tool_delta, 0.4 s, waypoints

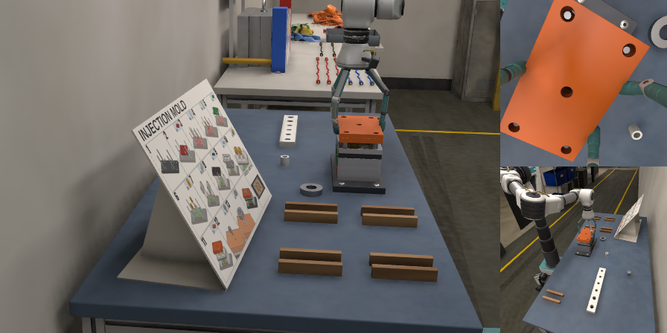R 247 405 1467, 0 100 0, -99 0 12, 95, tips 0 -74 199, 32 31 200, -29 32 199. Base. Camera 532, 0 33 94, 100 -1 0

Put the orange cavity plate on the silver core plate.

R500500510501500500484t500552497i494458493m504456494 B500500500
